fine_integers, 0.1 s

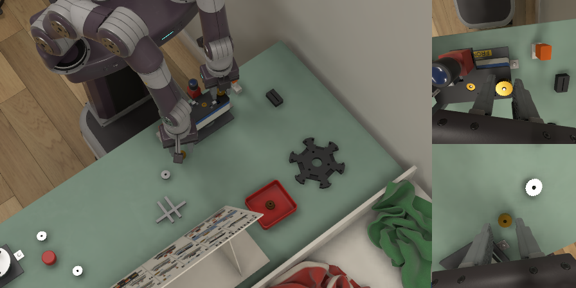R 396 -63 48, -1 0 -100, -38 -92 0, 38. L 340 110 109, 0 -1 -100, 28 96 -1, 29. Base. Camera 1168 -433 1833, -37 23 -90, 58 81 -3
39567,-6250,4790,30802,-6129,-111,3834,34034,11041,10907,4434,31054,-111,2940,0,0,0

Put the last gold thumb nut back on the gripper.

39570,-6256,4787,30800,-6129,-111,3834,34017,11034,10917,-4066,31093,-85,2940,-1,4,-1
